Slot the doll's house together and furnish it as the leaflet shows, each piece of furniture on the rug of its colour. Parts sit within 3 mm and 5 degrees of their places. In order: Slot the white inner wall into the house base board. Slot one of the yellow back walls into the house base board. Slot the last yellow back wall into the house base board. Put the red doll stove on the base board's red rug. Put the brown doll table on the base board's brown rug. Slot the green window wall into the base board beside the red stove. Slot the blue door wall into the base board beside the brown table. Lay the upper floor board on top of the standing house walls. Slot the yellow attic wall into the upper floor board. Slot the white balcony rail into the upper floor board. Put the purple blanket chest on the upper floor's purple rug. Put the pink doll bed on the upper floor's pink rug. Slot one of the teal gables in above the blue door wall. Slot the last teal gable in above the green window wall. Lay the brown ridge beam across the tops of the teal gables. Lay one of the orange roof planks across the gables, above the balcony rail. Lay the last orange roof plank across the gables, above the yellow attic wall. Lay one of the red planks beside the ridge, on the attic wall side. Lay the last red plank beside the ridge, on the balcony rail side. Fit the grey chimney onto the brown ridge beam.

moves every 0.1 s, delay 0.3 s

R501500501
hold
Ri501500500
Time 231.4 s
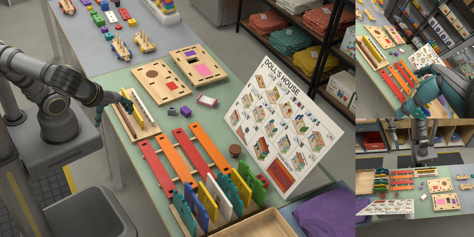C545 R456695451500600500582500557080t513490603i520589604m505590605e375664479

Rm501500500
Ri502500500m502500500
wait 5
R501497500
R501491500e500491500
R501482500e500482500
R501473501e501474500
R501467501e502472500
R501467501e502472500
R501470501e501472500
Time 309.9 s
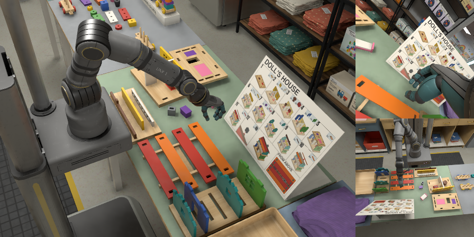C545 R533737491499600500595501531017t513524604i520554605m505554605e449643463

R541498425500494500500
R539501429499494500500
R536504434499495500500
R528510448499496500500
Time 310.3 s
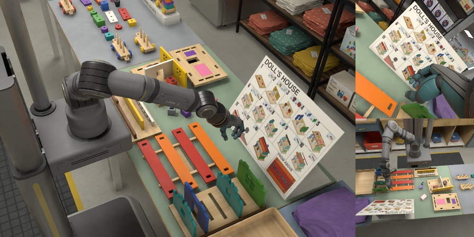C545 R546736467500600500593500538017t513524604i520554605m505554605e452658442

R519515464
R510513481
R505508492
R502503497
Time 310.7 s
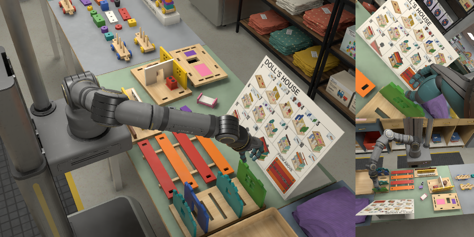C545 R558737445500600500590500544017t513524604i520554605m505554605e459674436

hold
hold
hold
hold
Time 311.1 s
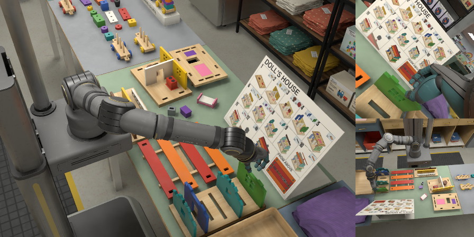C545 R560740440500600500590500545017t513524604i520554605m505554605e462679435

hold
R500499502
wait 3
R500509501
R500518501e501512496
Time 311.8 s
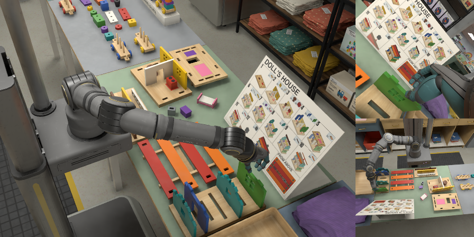C545 R560740440500600500590500544017t513524604i520554605m505554605e462679435

R500525501e502516495
R500525500e504515496
R500518500
hold
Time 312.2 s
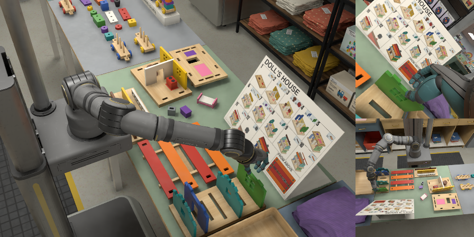C545 R560744441500600500590500544017t513524604i520554605m505554605e462680435

hold
Rt500503500i500498500m500498500
Rt500505500i500496500m500495500
Ri500495500
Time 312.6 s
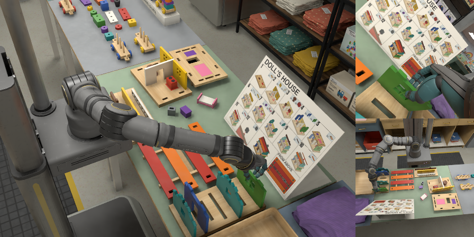C545 R560749440500600500590500544017t513524604i520554605m505554605e463683434

Rt500505500i500495500m500495500
Rt500504500i500495500m500495500
Rt499500500i500495500m500495500
Rt500503499i500499499m500499499
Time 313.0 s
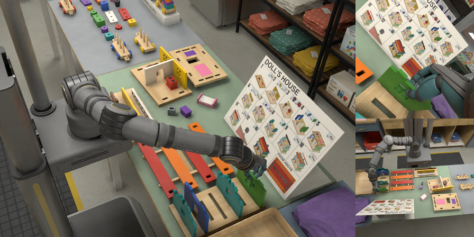C545 R560749440500600500590500544008t513529604i520550605m505550605e463684434

Rt500507498i499499499m500499499
hold
Rt501508498i499497499m499497499
hold
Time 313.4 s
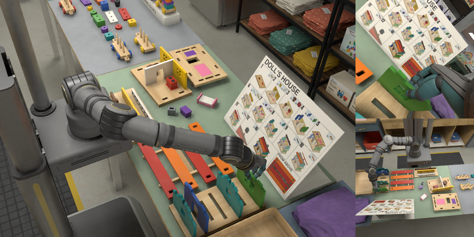C545 R560749440500600500590500544006t513528605i520547605m506547605e463683434

hold
R501492501
R500483501
R499470503
R496463508500502501500
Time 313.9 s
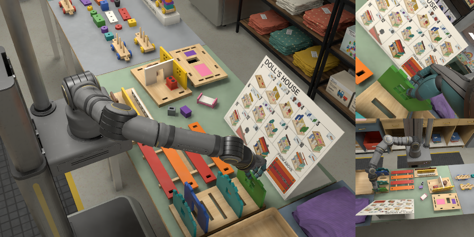C545 R560749440500600500590500544005t513530605i520548605m505548606e463683434

R488464526500509500500
R477472546500517500500
R467484563500522500500
R461493571501525501500
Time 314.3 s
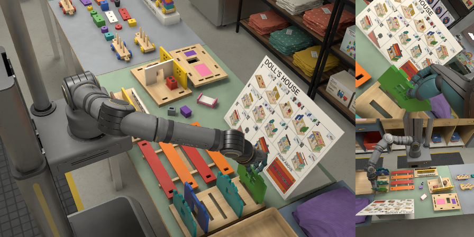C545 R560742441500600500590500544005t513530605i520548605m505548606e462679435

R459499574501527501500
R459501574501528501500
R460499573501528500500e485452596
R461495571501527500500e479467584
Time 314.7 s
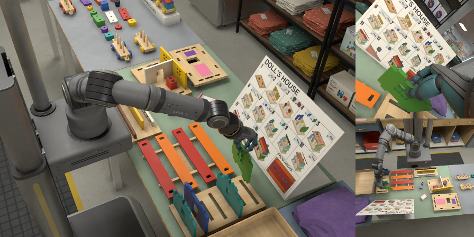C545 R550735461499600499598501521005t513530605i520548605m505548606e454652451

R461493571501527499500
R462494572501528499500
R462495574500529499500
R462497575500529499500
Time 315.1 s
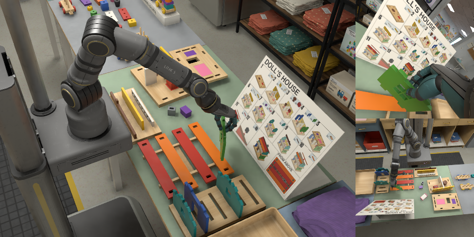C545 R537735485498600499600502491005t513530605i520548605m505548606e449639479

R462498575500528499500t500506498m500496498
R461498575500528500500
R461498575500528500500
R460498575500528500500
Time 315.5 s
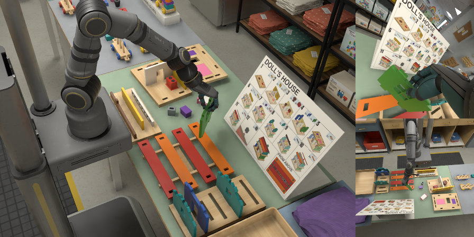C545 R524734509499600500592501461005t513530605i520548605m505548606e445638490

R460499574500528500500e532520533
R460500573500527501500
R463507567500525501500
R468516558500522501500
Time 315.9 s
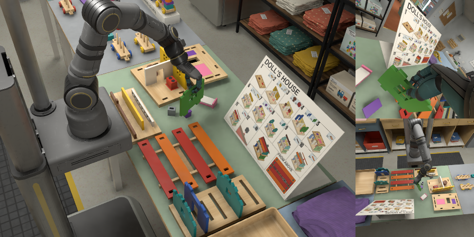C545 R514733530499600500578500437005t513530605i520548605m505548605e451640496

R477524540500515500500
R488528521
R496521507
R499512501
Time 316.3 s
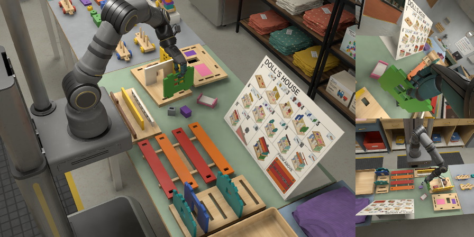C545 R500736554499600500555501416005t513530605i520548605m505548605e462651512

hold
hold
hold
hold
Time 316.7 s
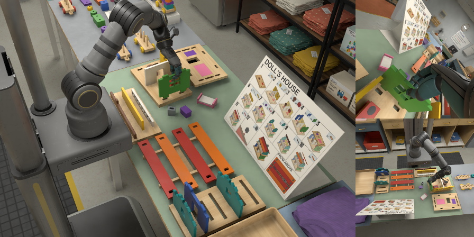C545 R498743558499600500551500414005t513530605i520548605m505548605e463655515

hold
hold
R501499498
hold
